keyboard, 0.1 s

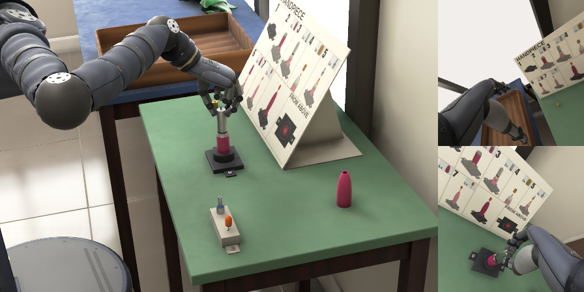R -34 687 1323, 3 100 0, 99 -3 10, 13, tips 15 31 124, 24 59 126, 6 59 126, -10 43 56, -22 42 50. L -123 488 1672, 0 100 0, -92 0 -39, 96, tips 15 12 123, 21 -106 124, 4 -106 125, -13 -107 122, -28 -104 102. Base. Camera 822, -3 51 86, 100 6 0

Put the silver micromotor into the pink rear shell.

R> f3 x13
